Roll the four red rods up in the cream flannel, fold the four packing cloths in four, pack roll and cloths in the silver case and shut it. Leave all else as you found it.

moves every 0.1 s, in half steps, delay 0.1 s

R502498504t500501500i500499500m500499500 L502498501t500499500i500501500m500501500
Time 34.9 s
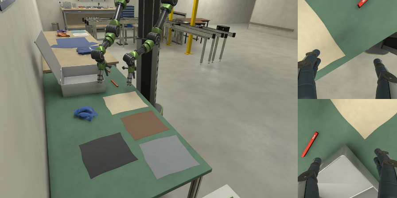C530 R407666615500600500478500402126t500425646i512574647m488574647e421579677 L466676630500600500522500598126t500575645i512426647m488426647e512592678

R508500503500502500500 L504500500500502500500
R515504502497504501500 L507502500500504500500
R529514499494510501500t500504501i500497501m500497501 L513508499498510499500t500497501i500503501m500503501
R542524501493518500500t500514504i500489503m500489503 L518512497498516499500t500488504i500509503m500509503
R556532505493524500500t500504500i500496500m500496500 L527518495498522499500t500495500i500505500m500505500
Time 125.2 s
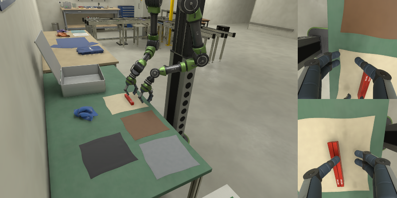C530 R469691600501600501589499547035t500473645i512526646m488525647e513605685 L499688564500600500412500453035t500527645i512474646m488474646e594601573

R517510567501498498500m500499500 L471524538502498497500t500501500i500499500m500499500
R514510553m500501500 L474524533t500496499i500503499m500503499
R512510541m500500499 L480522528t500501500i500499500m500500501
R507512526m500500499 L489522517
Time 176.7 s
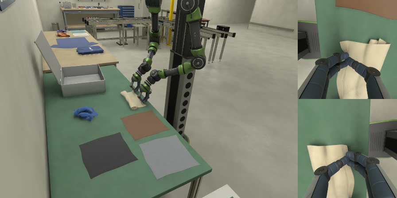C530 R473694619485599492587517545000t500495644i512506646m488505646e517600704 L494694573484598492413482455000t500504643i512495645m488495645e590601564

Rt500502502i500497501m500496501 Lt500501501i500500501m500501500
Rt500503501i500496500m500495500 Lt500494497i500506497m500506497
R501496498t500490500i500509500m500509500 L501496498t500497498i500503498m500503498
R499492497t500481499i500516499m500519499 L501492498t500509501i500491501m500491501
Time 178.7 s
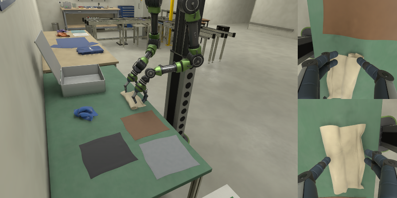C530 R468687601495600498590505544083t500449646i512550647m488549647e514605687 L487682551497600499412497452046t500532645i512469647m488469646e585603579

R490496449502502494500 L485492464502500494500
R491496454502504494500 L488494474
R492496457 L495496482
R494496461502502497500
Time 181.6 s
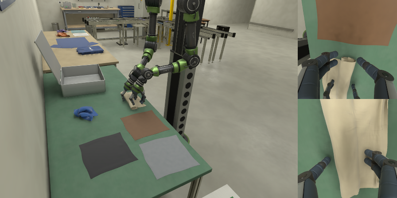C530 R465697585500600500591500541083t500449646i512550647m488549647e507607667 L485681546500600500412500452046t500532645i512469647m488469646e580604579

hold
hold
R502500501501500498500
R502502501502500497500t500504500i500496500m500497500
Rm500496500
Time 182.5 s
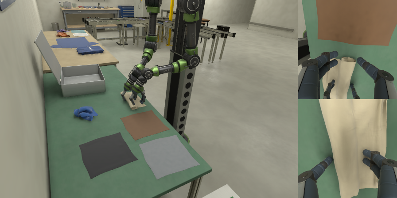C530 R466697585501600501591499541071t500456646i512544647m488544647e507606666 L485681546500600500412500452046t500532645i512469647m488469646e580604579

Rt500505500i500495500m500495500
Rt500505500i500495500m500495500
Rt500505500i500495500m500495500
Rt500505500i500495500m500495500
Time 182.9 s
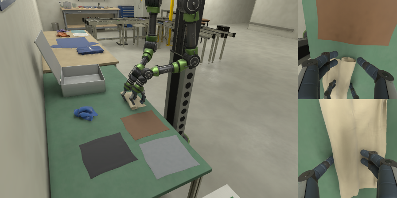C530 R466697585501600501591499541060t500461646i512539647m488539647e507606666 L485681546500600500412500452046t500532645i512469647m488469646e580604579

Rt500505500i500495500m500495500
Rt500505500i500495500m500495500
Rt500505500i500495500m500495500
Rt500505500i500495500m500495500
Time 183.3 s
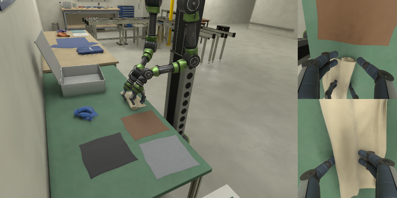C530 R466697585501600501591499541049t500467646i512533647m488533647e507606666 L485681546500600500412500452046t500532645i512469647m488469646e580604579

Rt500506500i500495500m500494500
Rt500506500i500494500m500494500
Rt500506500i500494500m500494500
Rt500506500i500494500m500494500
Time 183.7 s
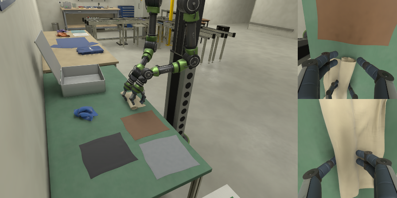C530 R466697585501600501591499541037t500472646i512527647m488527647e506606666 L485681546500600500412500452046t500532645i512469647m488469646e580604579

Rt500506500i500494500m500494500
Rt500506500i500494500m500494500
Rt500506500i500494500m500494500
Rt500507500i500494500m500494500
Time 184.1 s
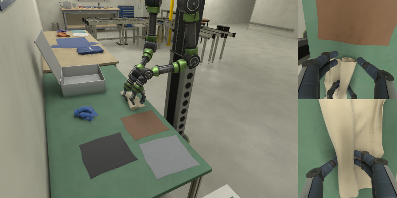C530 R466697585501600501591499541026t500478646i512521647m488521647e506606666 L485681546500600500412500452046t500532645i512469647m488469646e580604579

Rt500507499i500494499m500494499
Rt500503499i500493499m500493499
Ri500492499m500492499
Rt500505498i500497499m500497499
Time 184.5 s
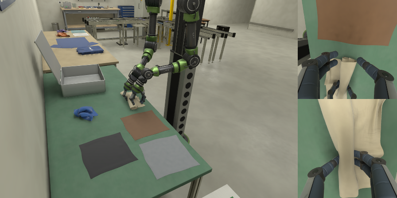C530 R466697585501600501591499541024t500477647i512519648m488519648e507606666 L485681546500600500412500452046t500532645i512469647m488469646e580604579

Rt500511497i500494498m500494498
Rt500517494i500491496m500491496
Rt500519493i500488495m500488495
hold
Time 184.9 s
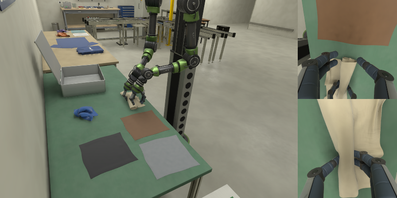C530 R466697585501600501591498541023t500479646i512520647m488520647e506606666 L485681546500600500412500452046t500532645i512469647m488469646e580604579

hold
hold
hold
hold
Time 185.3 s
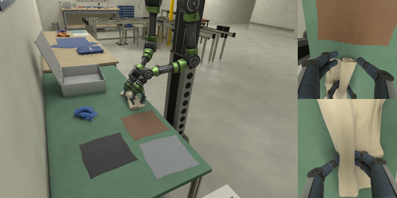C530 R466697585501600501591498541023t500479646i512520647m488520647e507606666 L485681546500600500412500452046t500532645i512469647m488469646e580604579

Ri500487496
hold
hold
hold
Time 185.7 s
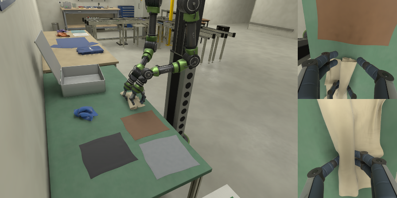C530 R466697585501600501591498541023t500479646i512520647m488521647e507606666 L485681546500600500412500452046t500532645i512469647m488469646e580604579

hold
hold
hold
hold
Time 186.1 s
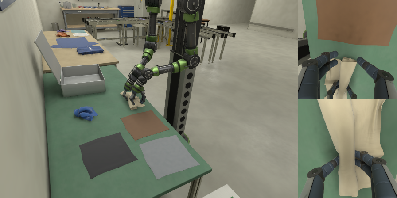C530 R466697585501600501591499541023t500480646i512520647m488521647e507606666 L485681546500600500412500452046t500532645i512469647m488469646e580604579

hold
hold
hold
hold
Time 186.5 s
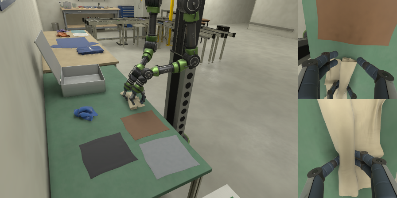C530 R466697585501600501591498541023t500479646i512520647m488521647e506606666 L485681546500600500412500452046t500532645i512469647m488469646e580604579

hold
hold
hold
hold
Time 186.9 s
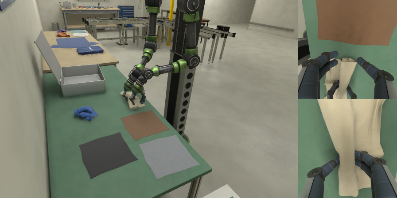C530 R466697585501600501591498541023t500480646i512520647m488521647e506606666 L485681546500600500412500452046t500532645i512469647m488469646e580604579

hold
hold
hold
hold
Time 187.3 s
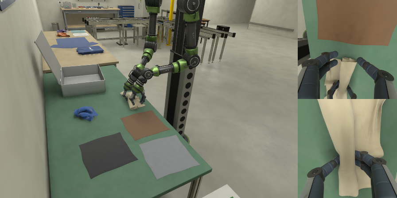C530 R466697585501600501591499541023t500480646i512520647m488521647e507606666 L485681546500600500412500452046t500532645i512469647m488469646e580604579

hold
hold
hold
hold
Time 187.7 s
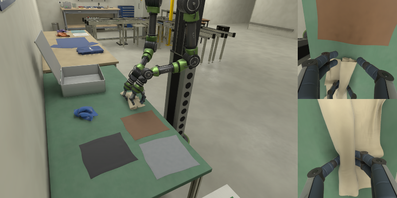C530 R466697585501600501591499541023t500480646i512520647m488521647e507606666 L485681546500600500412500452046t500532645i512469647m488469646e580604579

hold
hold
hold
hold
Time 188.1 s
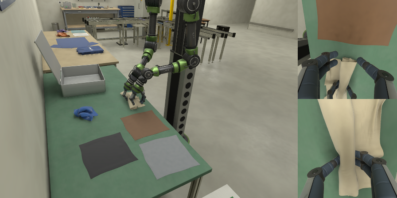C530 R466697585501600501591499541023t500480646i512520647m488521647e507606666 L485681546500600500412500452046t500532645i512469647m488469646e580604579

hold
hold
hold
hold
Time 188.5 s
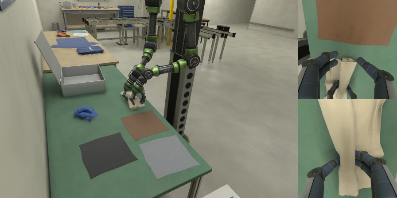C530 R466697585501600501591499541023t500480646i512520647m488521647e507606666 L485681546500600500412500452046t500532645i512469647m488469646e580604579

hold
hold
hold
hold
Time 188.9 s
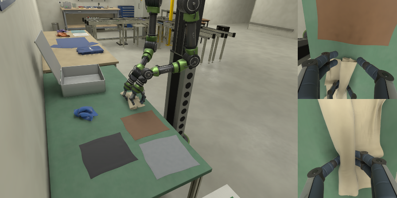C530 R466697585501600501591499541023t500480646i512520647m488521647e507606666 L485681546500600500412500452046t500532645i512469647m488469646e580604579

hold
hold
hold
hold
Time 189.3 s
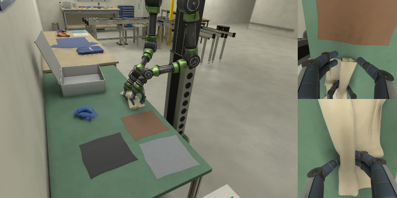C530 R466697585501600501591498541023t500480646i512520647m488521647e507606666 L485681546500600500412500452046t500532645i512469647m488469646e580604579

R502496501
R502492501
R502488501
R501484503
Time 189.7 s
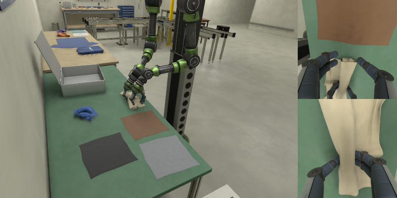C530 R466696585501600501591498541023t500480646i512520647m488521647e507607667 L485681546500600500412500452046t500532645i512469647m488469646e580604579

R500478500
R501476503t500511496i500490497m500490497
R501474503t500503499i500497499m500496499
R498466503t500501500i500498499m500497499
